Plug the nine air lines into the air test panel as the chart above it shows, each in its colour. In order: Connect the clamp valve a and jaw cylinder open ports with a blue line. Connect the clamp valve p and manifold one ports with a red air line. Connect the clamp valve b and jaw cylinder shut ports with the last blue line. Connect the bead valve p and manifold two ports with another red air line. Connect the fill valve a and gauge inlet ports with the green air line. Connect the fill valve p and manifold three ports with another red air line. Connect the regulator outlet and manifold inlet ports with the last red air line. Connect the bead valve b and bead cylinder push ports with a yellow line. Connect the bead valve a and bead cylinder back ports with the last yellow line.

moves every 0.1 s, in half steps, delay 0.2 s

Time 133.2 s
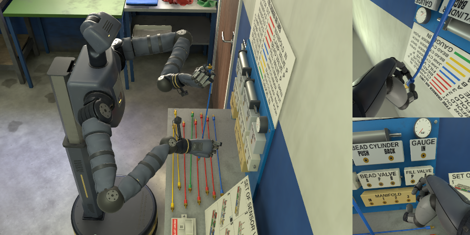C543 R541786507543568559590473466014t517527606i517568608m506543574r490540566l478540559e446764424 L538705536573438529463500593002t518466606i518442608m507455563r490456555l478458550e510724620

R472590505500492520500 L498518490
R475582502501492518500 L499518493
R477574503501494518500 L501516494500502500500
R481562503502496516500 L500512496e500498496
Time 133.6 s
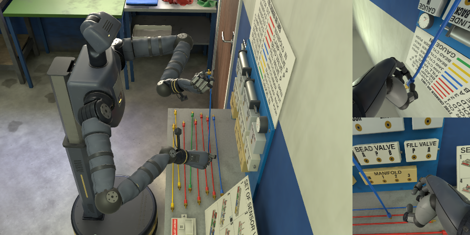C543 R534806508529573562595487471014t517527606i517568608m506543574r490540566l478540559e444767425 L538709533573438528464500593002t518466606i518442607m507455563r490456555l478458550e511727617

R484552502502496512500 L500510496e501498498
R488540502501496509500 L499508497
R490530502499498506500 L501506498
R496516500 L501502498
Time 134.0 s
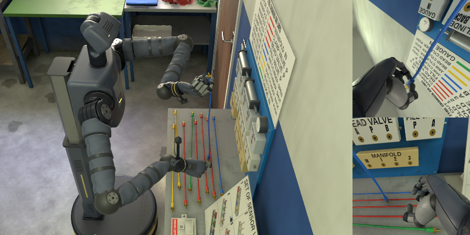C543 R530819508519575563596498474014t517527606i517568608m506543574r490540566l478540559e444769426 L538712532573438528465500594002t518466606i518442608m507455563r490456555l478458550e511727616

R498506499499500502500
hold
L499500502
hold
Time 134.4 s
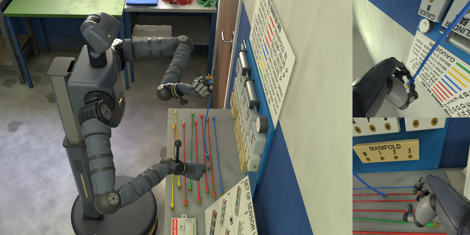C543 R529822508517575563597500474014t517527606i517568608m506543574r490540566l478540559e444769426 L538712532573438528465500594002t518466606i518442608m507455563r490456555l478458550e511727616

hold
hold
L497500501
hold
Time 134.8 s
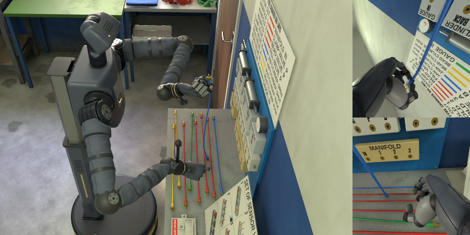C543 R529822508517576563597500474014t517527606i517568608m506543574r490540566l478540559e444769426 L538712532574438528465500594002t518466606i518442608m507455563r490456555l478458550e511727616

hold
hold
hold
hold
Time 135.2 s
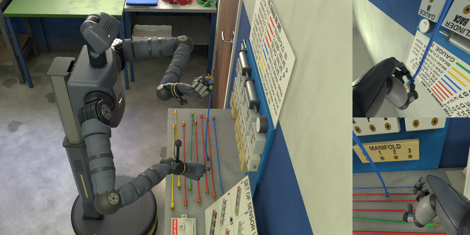C543 R529822508517576563597500474014t517527606i517568608m506543574r490540566l478540559e444769426 L537712532574438528465500594002t518466606i518442608m507455563r490456555l478458550e511728616

hold
hold
hold
R505506509504494495500
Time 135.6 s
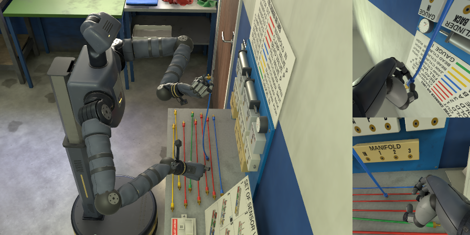C543 R529822508517576563597500474014t517527606i517568608m506543574r490540566l478540559e444769426 L537712532574438528465500594002t518466606i518442608m507455563r490456555l478458550e511728616

R512514518507488490500
R515518522508486486500
R515518520508486486500
R517518521508484486500
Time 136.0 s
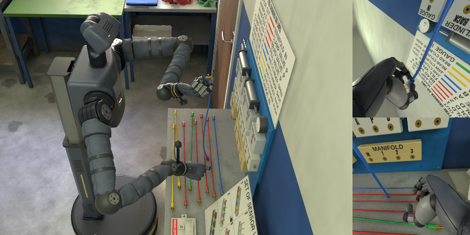C543 R531823511517573567598496480014t517527606i517568608m506543574r490540566l478540559e445772427 L537712532574438528465500594002t518466606i518442608m507455563r490456555l478458550e511728616

R517518521508484486500
R516516522509484484500
R516518522508486486500
R516518522508486486500
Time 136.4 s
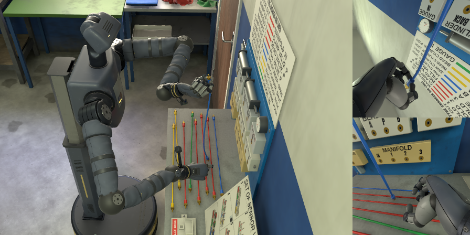C543 R535827515516567573599487491014t517527606i517568608m506543574r490540566l478540559e447777431 L537712532574438528465500594002t518466606i518442608m507455563r490456555l478458550e511728616

R517516521508486486500
R515518520508484486500
R517518521508484486500
R517516521509486484500
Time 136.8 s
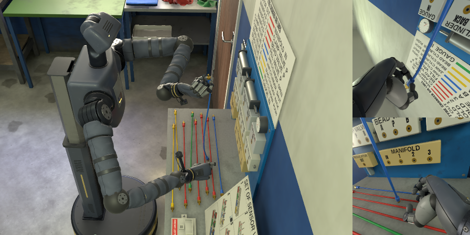C543 R538831520514560578597477500014t517527606i517568608m506543574r490540566l478540559e451781435 L537712532574438528465500594002t518466606i518442608m507455563r490456555l478458550e511728616

R517516521509486484500
R517518521508484486500
R517518521508484486500
R515516520507486488500
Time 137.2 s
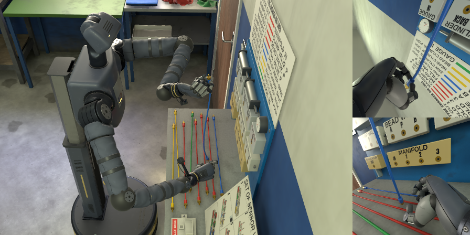C543 R542834525511554584593466509014t517527606i517568608m506543574r490540566l478540559e457785441 L537712532574438528465500594002t518466606i518442608m507455563r490456555l478458550e511728616

R514514517507490490500
R509508510504494495500
hold
Lt500492496
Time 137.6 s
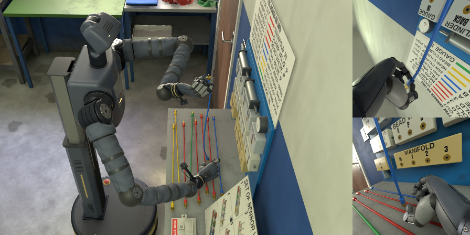C543 R545837529507548587589458516014t517527606i517568608m506543574r490540566l478540559e462788448 L537712532574438528465500594002t518466606i518442608m507455563r490456555l478458550e511728616

hold
hold
hold
R497500512494504498500
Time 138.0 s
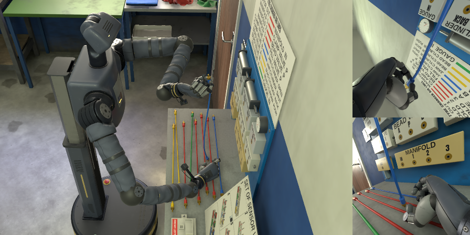C543 R545837529507548587589458516014t517527606i517568608m506543574r490540566l478540559e462788447 L537712532574438528465500594002t518466606i518442608m507455563r490456555l478458550e511728616

R494500524488506497500
R494502530490504498500
R496504529496502498500
R498504525
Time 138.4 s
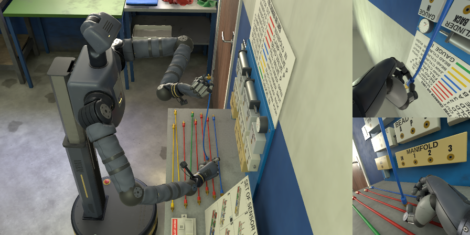C543 R544837532510552585589457516014t517527606i517568608m506543574r490540566l478540559e460789448 L537712532573438528465500594002t518466606i518442608m507455563r490456555l478458550e511728616

R499502517
hold
hold
Rt500504500i500496500
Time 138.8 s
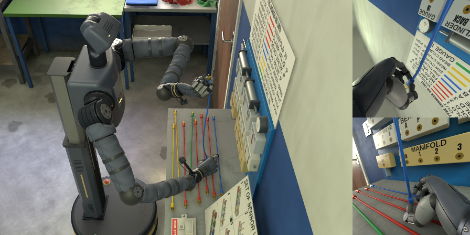C543 R544838536510553584589457516014t517527606i517568608m506543574r490540566l478540559e460791450 L537712532574438528465500594002t518466606i518442608m507455563r490456555l478458550e511728616

Rt500505500i500495500
hold
Ri501495500
Ri501495500
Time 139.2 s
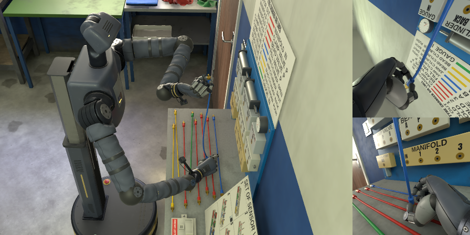C543 R544838536510553584589457516009t517530606i518564608m506543574r490540566l478540559e460791450 L537712532574438528465500594002t518466606i518442608m507455563r490456555l478458550e511728616

Rt500501500i501495500
Rt500502500i500495500
Rt500503500i500495500
Rt500503498i500496498m500500499
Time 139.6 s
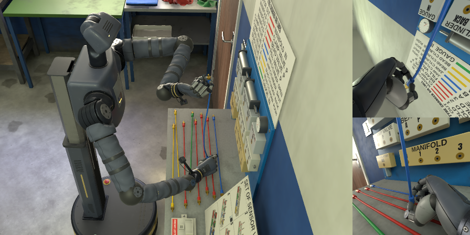C543 R544838536510553584589457516004t517532606i519559608m506543574r490540566l478540559e460791450 L537712532574438528465500594002t518466606i518442608m507455563r490456555l478458550e511728616

Rt501511494i502490493m500500497r500500498l501500498
Rt503518489i504484488r500500497
Rt503519489i504483488m500500497l501500497
Rt503521488i504481488m500500497r500500497
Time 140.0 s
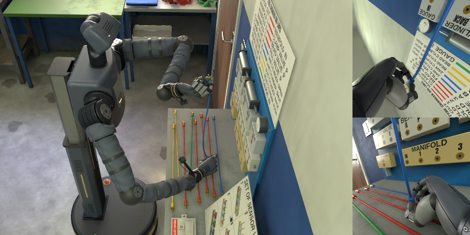C543 R544838536510553584589457516002t517533606i518557608m507543573r490540565l479540558e460791450 L537712532574438528465500594002t518466606i518442608m507455563r490456555l478458550e511728616

Rm500500497r500500497l500500498
Rt502521487m500500497l500500498
Ri504481487m500500497r500500497l500500498
hold
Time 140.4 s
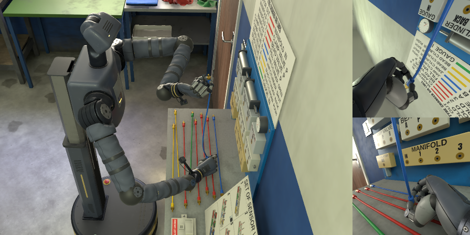C543 R544838536510553584589457516002t518533607i519557608m507543569r490540561l479540556e460791450 L537712532574438528465500594002t518466606i518442608m507455563r490456555l478458550e511728616

R500496500m500500497r500501497l500501498 L500500500
R500474500499500497500 L500502500499502502500
R499452502496500494500 L499504502498504506500
R500446504495498491500m500501498r500501498l500501498 L501502507493508510500
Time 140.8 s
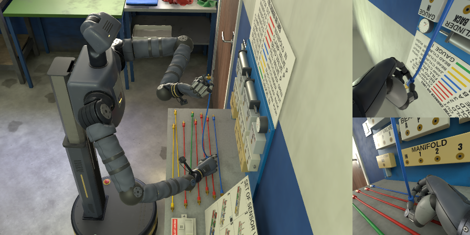C543 R544836536511553584589456516002t518533607i519557608m507543565r490541558l479541553e460791449 L538713532574439527465500594002t518466606i518442608m507455563r490456555l478458550e511728616

R502454510492496488500 L503500514489510515500
R506472516490496483500 L505496524487514520500
R508486521488496477500m500501499r499502499 L508494532484516526500
R509492525489496476500 L511494540482518527500e489500561
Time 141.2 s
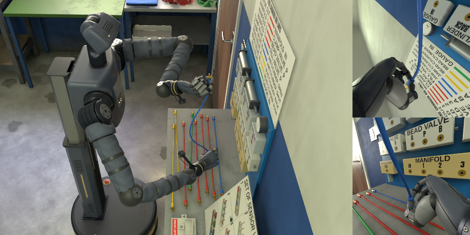C543 R545827538514556581584449520002t518533607i519557608m507544563r490541556l478542551e461788446 L538713534582449526472504596002t518466605i518442608m507455563r490456555l478458550e510729621

R511492529487496475500 L512498542482518527500
R512488533486496477500 L514506543483518525500
R513482536486496477500 L515516546482518527500
R513480540486496477500 L518524549482518527500
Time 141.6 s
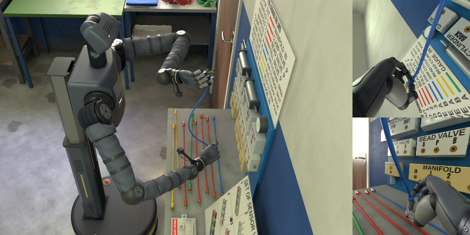C543 R547825544522560576573438528003t518533607i519557608m507545563r490543556l478542551e463791450 L541714543593469519484512598002t518466605i518442608m507455563r490456555l478458550e507731635

R514478543487496475500 L520530550482518527500
R515474546487494475500 L521534553482518527500
R515472546486494477500 L523536553482518527500e452520582
R515470546486496477500 L524540556482518527500e445516583
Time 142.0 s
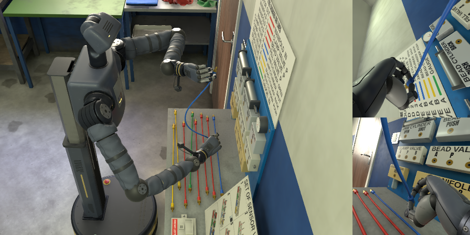C543 R551821553531563571559429537003t518533607i519557608m507545563r490543556l478542551e467792456 L546721553599491509493523597002t518466605i518442608m507455563r490456555l478458550e500737652

R515470550488496477500 L524542556482520527500
R515470552488496477500 L524542556482520527500
R518464554487496475500 L527540558482518527500
R517464557487496475500 L527542559484518528500
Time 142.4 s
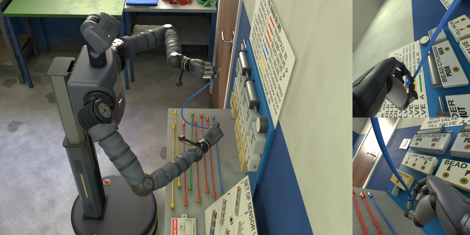C543 R554814563539563567545424546003t518533607i519557608m507545563r490543556l478542551e472792462 L551730564599511495501536593002t518466605i518442608m507455563r490456555l478458550e488741668

R517462562486496477500 L528542560484518528500
R517460566486496477500 L528542562482518527500
R518460569487496475500 L529544565482518527500
R519460571487494475500 L531542565482520527500
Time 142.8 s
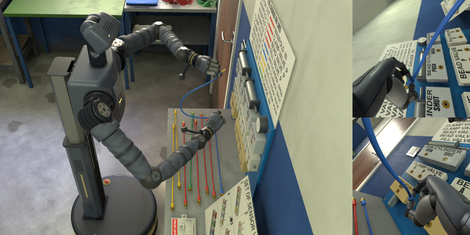C543 R559806576549562562530422555003t518533607i519557608m507545563r490543556l478542551e480789471 L556740577593529480504548588002t518466605i518442608m507455563r490456555l478458550e475743678

R520458574486494477500 L531542564482520527500
R520456576488496477500 L531540564482518527500
R520456576488496477500 L531540564482518527500
R519460571488496477500 L528538562484518528500
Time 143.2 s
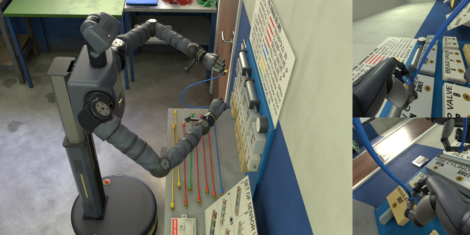C543 R563797592557558558513424563003t518533607i519557608m507545563r490543556l478542551e489784483 L563750590582543462505560580002t518466605i518442608m507455563r490456555l478458550e468741683

R519462567488496477500 L525536554484516526500
R516470555490498483500 L521530542488512519500
R512476538494498489500 L514522528493508512500
R505486518 L507512514497504507500
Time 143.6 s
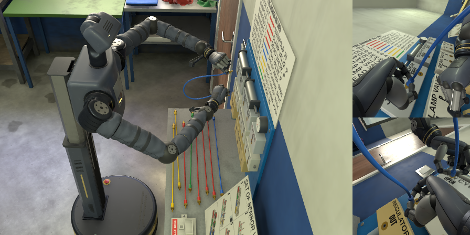C543 R567790606564553555500428570003t518533607i519557608m507545563r490543556l478542551e495778495 L567758602569551448502570571002t518466605i518442608m507455563r490456555l478458550e469739683

hold
R499500497500500500500 L499498497
R499500497
hold
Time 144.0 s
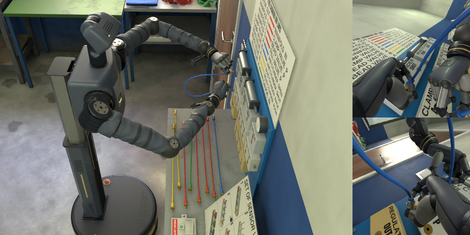C543 R568788609565552555498429571002t518533607i519557608m507545563r490543556l478542551e496777498 L568759603566552446501571570002t518466605i518442608m507455563r490456555l478458550e470739682

hold
Rt501521486i504482488
hold
hold
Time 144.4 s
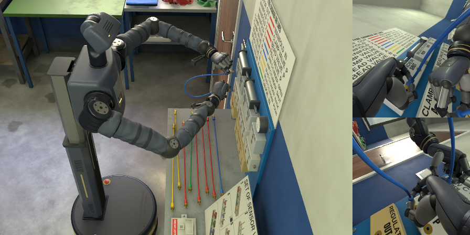C543 R568788609565552555498429571002t518534607i519557608m507545563r490543556l478542551e496777498 L568759603566552446501571570002t518466605i518442608m507455563r490456555l478458550e470739682

hold
hold
hold
hold
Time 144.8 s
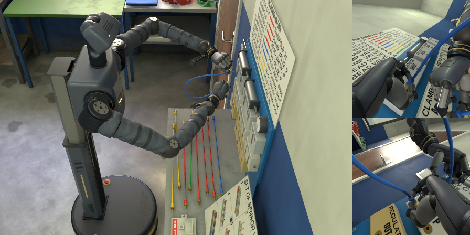C543 R568788608565552555498429571001t515535606i518557608m507545563r490543556l478542551e496777498 L568759603566552446501571570002t518466605i518442608m507455563r490456555l478458550e470739682

hold
hold
hold
hold
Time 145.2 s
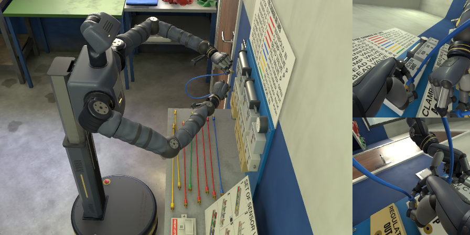C543 R568788608565552555498429571001t514535606i518557609m507545563r490543556l478542551e496777498 L568759603566552446501571570002t518466605i518442608m507455563r490456555l478458550e470739682

hold
Rt506519487i504481486
L500500500500502500500
R505506498 L503504497500506504500
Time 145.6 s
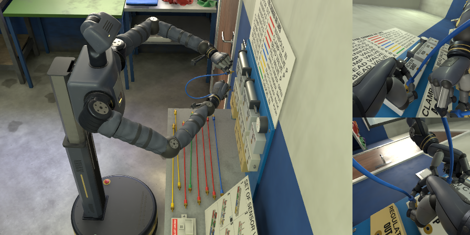C543 R568788608565552555498429571001t514535606i518557609m507545563r490543556l478542551e496777498 L568759603566552446501571570002t518466605i518442608m507455563r490456555l478458550e470739682

R512512497 L511508494501510509500
R512512497 L513508495501508509500
R512504498 L512504498
R509498499 L509500499
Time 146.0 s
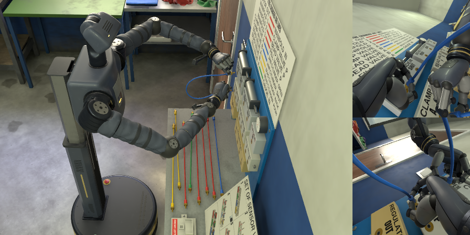C543 R570790608565552555498429571001t515535606i519557609m507545563r490543556l478542551e495778499 L570761602561555443502571570002t518466605i518442608m507455563r490456555l478458550e473738680

R508496501 L508496501
R508498501 L508496501
R509498499 L509498499
R507498499 L509500499
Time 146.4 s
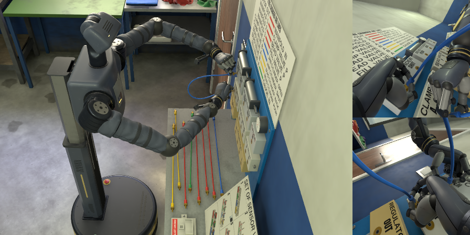C543 R572790608565552555498429571001t515535606i519557609m507545563r490543556l478542551e496777500 L572760603560555443502571570002t518466605i518442608m507455563r490456555l478458550e475738679

R507496499500502500500t506517489i503482487 L506498501
R504496500500506496500t505514492i502485490 L506498502500496496500
R504496500499510491500t505511494i502488492 L506498502500490489500t501491496i502509495
R504498495499510491500t503509496i501489494 L503498503501486487500t501490496i502511494
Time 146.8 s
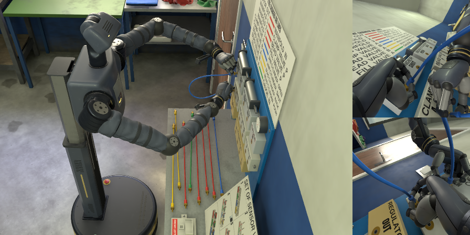C543 R573789608567552554498429571001t517535606i519557609m507545563r490543556l478542551e496777501 L573760603561555443502571570002t518465605i518442607m507455563r490456555l478458550e475738679

R502496494499510491500t503506497i501492495 L503496503499484487500t501489495i503512493
R505498493501508494500t502507496i502491495 L505496504499486487500t501487494i503513492
R505498493501508494500t502508496 L503496503498490488500
R504498495501508494500t501509495i501490494 L501494498500492489500t500488494i497511493
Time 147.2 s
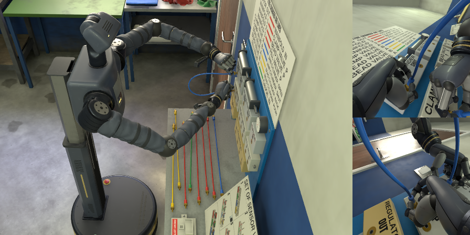C543 R573788608573547549498429571002t518534606i519558609m507545563r490543556l478542551e493781503 L574760604572549450501571571002t519466605i524443608m507455563r490456555l478458550e472741681

R504500495501508494500t501510495i502489493 L504498500500490489500t501487493i503513492
R503502497500506496500t501511495i502488493 L504500502501492494500
L504500502t500488494
Rt501511494 Li502512492
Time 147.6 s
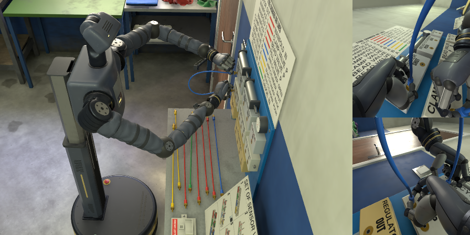C543 R574787608577544546498429571002t519534606i519558608m507545563r490543556l478542551e490785505 L574759604577544454502571571002t518466606i519442608m507455563r490456555l478458550e470745681

R503502497t501512494i503488493
hold
R503502497500500500500
Rt500510496i497490494
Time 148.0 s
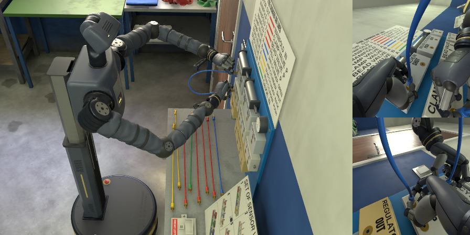C543 R574788607578544545499430571002t519534606i524556608m507545563r490543556l478542551e490785505 L574759604578544454502571571002t519466606i519442608m507455563r490456555l478458550e470744681

Rt501511495i496489493 L503500503
hold
hold
Ri502489494
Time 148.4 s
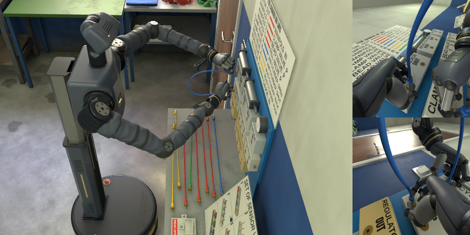C543 R574787608578543546498429571002t519534606i518557609m507545563r490543556l478542551e490785505 L574758604578544454502571571002t518466606i519442608m507455563r490456555l478458550e470744681

Rt501510495i502490494
hold
R504502495t500509496 L504502500
hold
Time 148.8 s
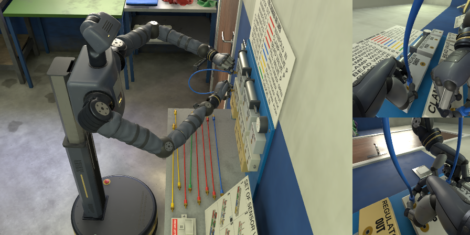C543 R574787608577543546498429571002t519534606i518557609m507545563r490543556l478542551e490785505 L574758604578544454502571571002t518466606i519442608m507455563r490456555l478458550e470744681

hold
hold
hold
R508502497 L504502500
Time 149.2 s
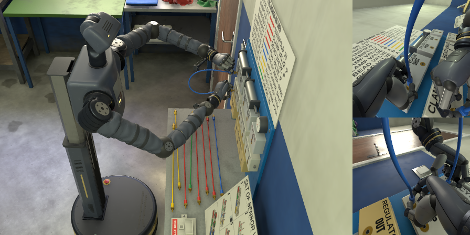C543 R574787608577543546498429571002t519534606i518557609m507545563r490543556l478542551e490785505 L574758604578544454502571571002t518466605i519442608m507455563r490456555l478458550e470745681

R511502496 L507504499
R512502497 L509504499
R512502497500502500500t500507497i502492496 L511504500500498500500t500490495i501510494
R508500497500506496500t500502499i501497499 L508500501500496496500t500497499i500504499
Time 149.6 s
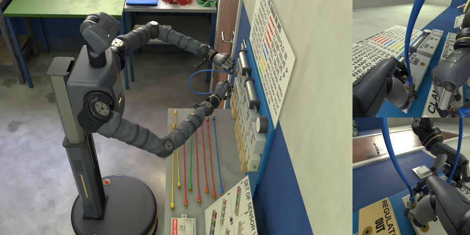C543 R574787608577543546498429571002t519534606i518557608m507545563r490543556l478542551e490785506 L574759604578543454502571571002t518466605i519442607m507455563r490456555l478458550e471745681

R502500494501508494500t500499500i500501500 L504498502499492493500t500501500i500499500
R500500496500506496500t499497500i499502500 Lt500503501i500497501
R501500498t498504499i500495498m500498511r500497510l501497508 L503498503t499497500i500502499m500502511r500503510l501502509
R502500501t499512495i502489494m500498509r500498508l501498506 L504498502501500498500t500489496i502511495m500502509r500503508l501502507
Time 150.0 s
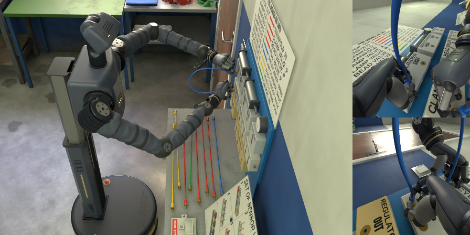C543 R575787607581541543498429571005t519532606i519559609m507545563r490543556l478542551e488788507 L575758604581541457502571570003t519466605i519441608m507455563r490456555l478458550e470747681

R506500501i502489494m500500503r500499503l501500502 L506500501t501482491i503516491m500501504r500501504l500501504
R513502499m500500497l501501498 L514500504t502479487i504519488m500500497r500500497l500500498
R519502497t501512494i502488493 L522502505r500500497
R524504495t501514493i503486492m500500497r500501497l500500498 L526504505m500500497r500500497l501499498
